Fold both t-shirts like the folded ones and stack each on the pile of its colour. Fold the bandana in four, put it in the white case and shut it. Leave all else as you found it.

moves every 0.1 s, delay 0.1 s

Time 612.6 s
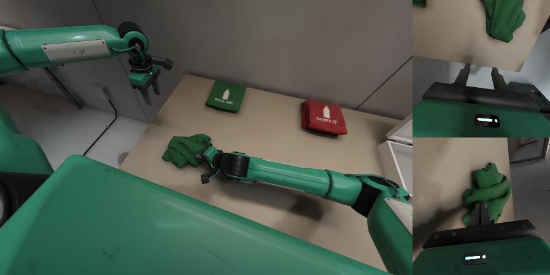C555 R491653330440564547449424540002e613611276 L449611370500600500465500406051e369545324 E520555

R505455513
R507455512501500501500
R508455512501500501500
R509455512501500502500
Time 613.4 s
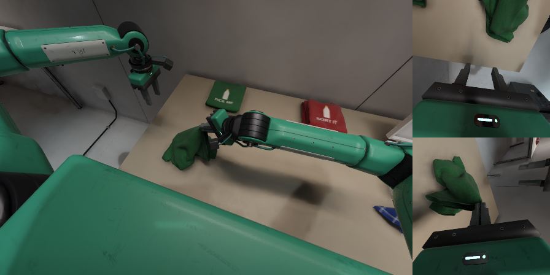C555 R497616341438561549452421538002e620587285 L449611370500600500465500406051e369545324 E520555

R513456509502500502500
R513456508502499502500
R514456508502500503500
R517456507502500503500
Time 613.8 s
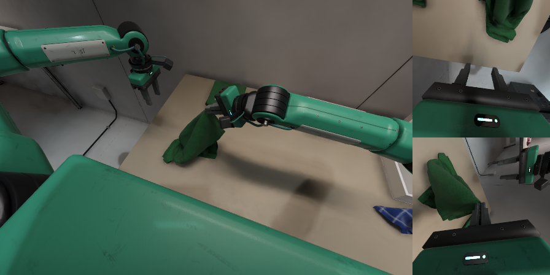C555 R502598345436558551455418536002e625575285 L449611370500600500465500406051e369545324 E520555

R520458506502500503500
R522458505503500503500
R523459504503500502500
R524460502502500502500e515478486
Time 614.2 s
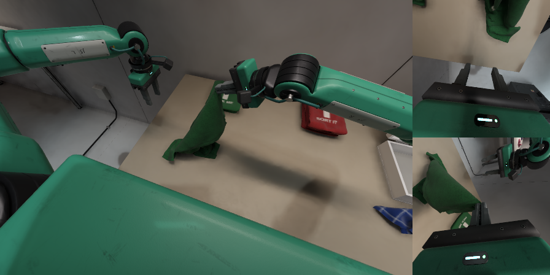C555 R510580348433553552459415533002e630565282 L449611370500600500465500406051e369545324 E520555

R525460502502500503500
R526460501503500503500
R526461500503500503500
R526460499503500504500
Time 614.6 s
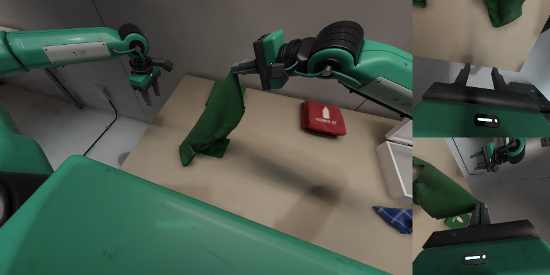C555 R520564350432549554462413531002e637558275 L449612370500600500465500406051e369546324 E520555

R527462499502500504500
R529462498503500504500
R529463497503500504500
R527468496503500503500
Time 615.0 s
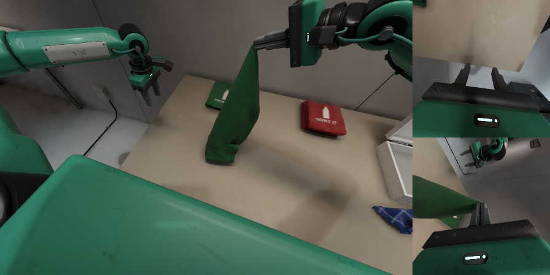C555 R532548350429543556466410527002e642554268 L449612370500600500465500406051e369546324 E520555

R524472496503500503500
R518479497502500503500
R512486497501500502500
R506492498501500501500
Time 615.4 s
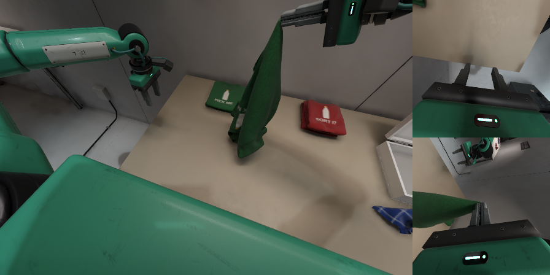C555 R542536349427538557470408524002e646554262 L449612370500600500465500406051e369546324 E520555

hold
hold
hold
hold
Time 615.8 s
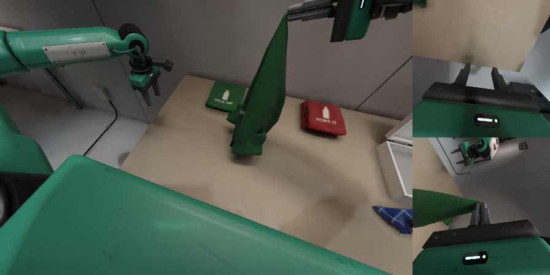C555 R543534349427537557471407523002e646554261 L449612370500600500465500406051e369546324 E520555

hold
R501499498
E496496
E477480
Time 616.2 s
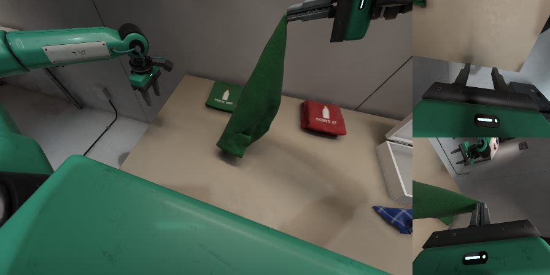C555 R543535349427537557471407523002e646554261 L449612370500600500465500406051e369546324 E520555

E449457
E427438
E425437
E446454
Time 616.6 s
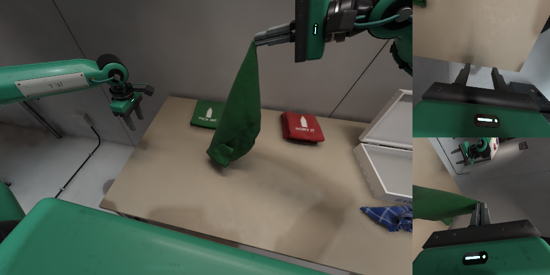C547 R524537353419537545468407518002e639556283 L427615359500600500481500402051e356548300 E511547

hold
hold
hold
hold
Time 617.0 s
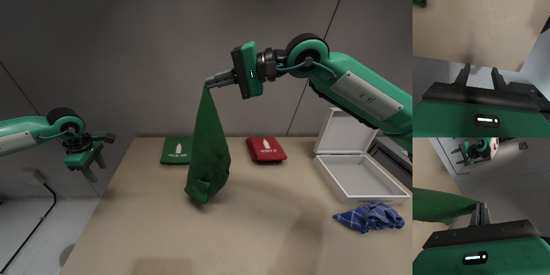C538 R501541354412537529465407512002e627560306 L405618342500600500499500400051e345552271 E500538

hold
hold
hold
hold
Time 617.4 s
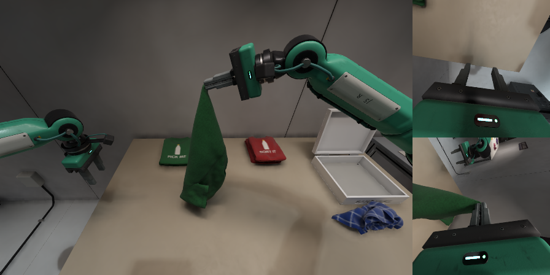C538 R500541354412537529465407512002e627560306 L404618342500600500499500400051e345552271 E500538

hold
hold
hold
hold
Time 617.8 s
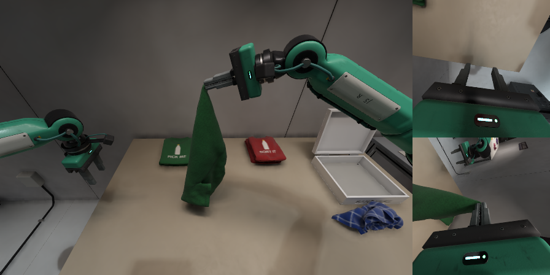C538 R500541354412537529465407512002e627560306 L404618342500600500499500400051e345552271 E500538

hold
hold
hold
hold
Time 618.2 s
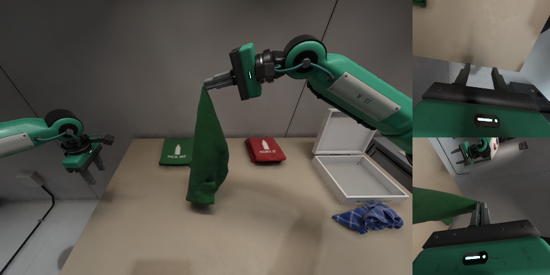C538 R500541354412537529465407512002e627560306 L404618342500600500499500400051e345552271 E500538

hold
hold
hold
hold
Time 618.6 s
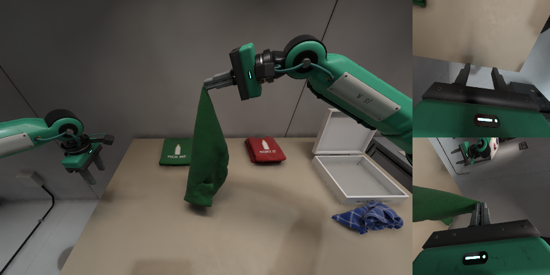C538 R500541354412537529465407512002e627560306 L404618342500600500499500400051e345552271 E500538

hold
hold
hold
hold
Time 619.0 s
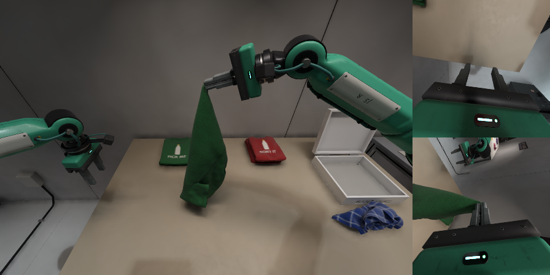C538 R500541354412537529465407512002e627560306 L404618342500600500499500400051e345552271 E500538

hold
hold
hold
hold
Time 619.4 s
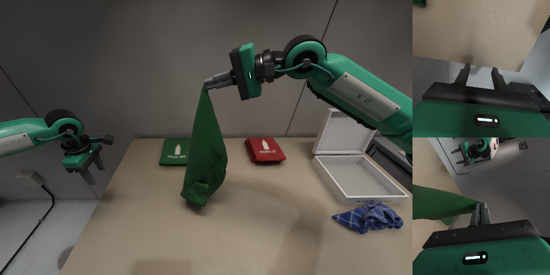C538 R500541354412537529465407512002e627560306 L404618342500600500499500400051e345552271 E500538

hold
hold
hold
hold
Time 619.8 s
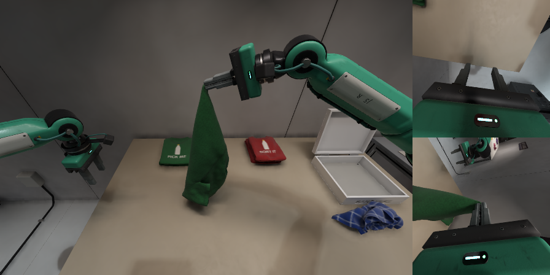C538 R500541354412537529465407512002e627560306 L404618342500600500499500400051e345552271 E500538

hold
hold
hold
hold
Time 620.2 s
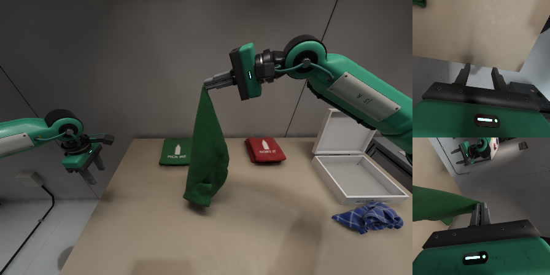C538 R500541354412537529465407512002e627560306 L404618342500600500499500400051e345552271 E500538

hold
hold
hold
hold
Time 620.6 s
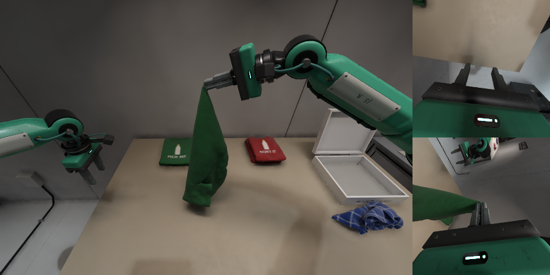C538 R500541354412537529465407512002e627560306 L404618342500600500499500400051e345552271 E500538

hold
hold
hold
R501499499500498499500 L502496499501500497500
R501499498501496497500 L504491499502500494503
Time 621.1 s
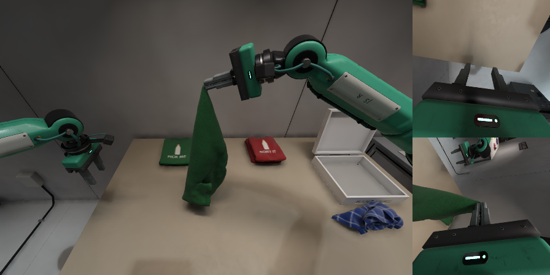C538 R500541354412537529465407512002e627560306 L404618342500600500499500400051e345552271 E500538

R500499498501494495500 L505487500503499490500
R500498498501493493500 L507484500504499488504
R500498499501492493500 L509483500504499486500
R500498499502491493500 L510483500504499486500
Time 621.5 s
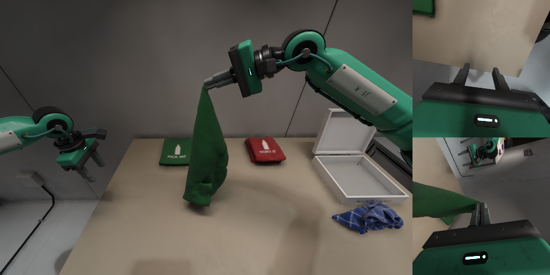C538 R500541354413543522458410508002e624559308 L406614342513599504501503400055e343553266 E500538

R501499499502491493500 L510483501504499486500
R501498498501491493500 L511483501503499486503
R501498498501490494500 L512483500503499486500
R501498499501489494500 L513484500503498486500
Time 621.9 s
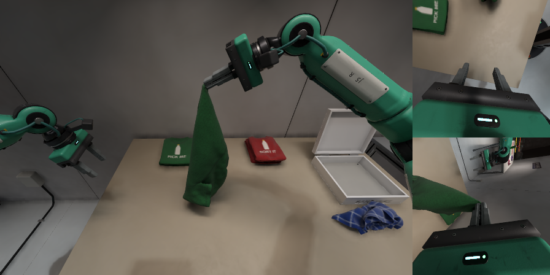C538 R500540354415552512448415500002e620557312 L411607343533594509503508400058e341555260 E500538

R501499499500489494500 L513484500503498486500
R501499498500489495500 L513484501503498486500
R501498498501488495500 L514483501503498486500
R501498499501488495500 L515483500503498486500
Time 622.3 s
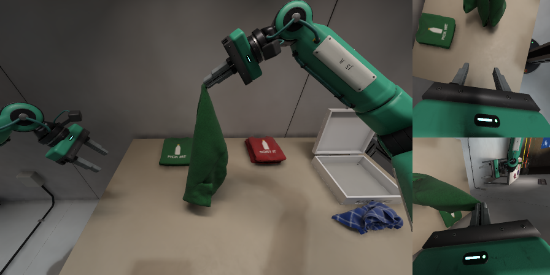C538 R500540353419558498442419491002e614556315 L416600343551585513508511401058e340557255 E500538

R501498499500488496500 L515484500503499485500
R501498499499488497500 L515484501503499485500
R500498498499487497500 L516484501502498486500
R501499498500486497500 L517485500502498486500
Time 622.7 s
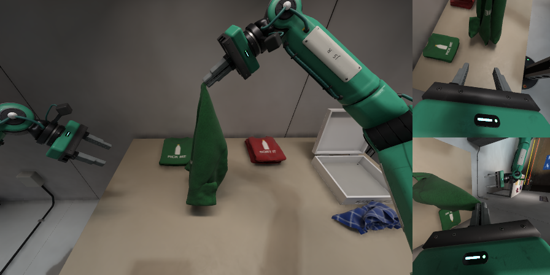C538 R500540354424563484440423480002e608555319 L422594344568571518513512402058e339558253 E500538

R501499499499486498500 L518485500502498486500
R501498499499486498500 L518484501502498486500
R501498498499486499500 L519485501501498485500
R501499498498486500500 L520485501501498485500
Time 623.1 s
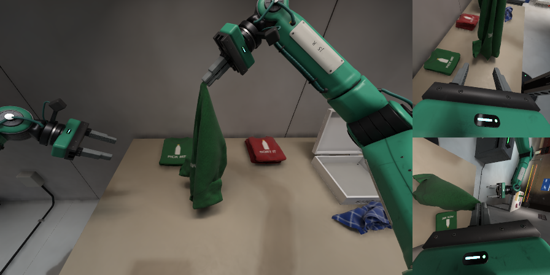C538 R500539354431565468443424469002e599554323 L429587345580556521518511402058e339559251 E500538

R501499499498486500500 L520485501500498486500
R501498499497486501500 L521486501500499487500
R501498498497486502500e479497506 L521487500500499487500e503497509
R501499498497486502500 L521487500500499487500e502497509
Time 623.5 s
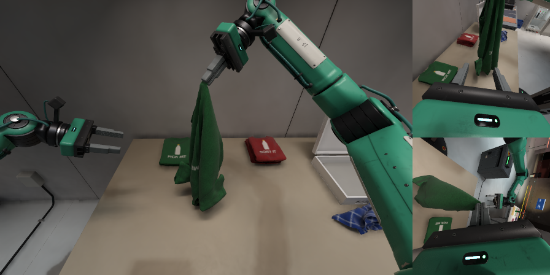C538 R500539354439563452451423460002e591553326 L437582346589538524523507403058e339560253 E500538

R501498498497488502500 L520487500500499488500e502501510
R501498498497490502500 L518490500500499489500
R501499498498492502500 L513492500500499492500
R501499498499494502500 L509494499500500495500
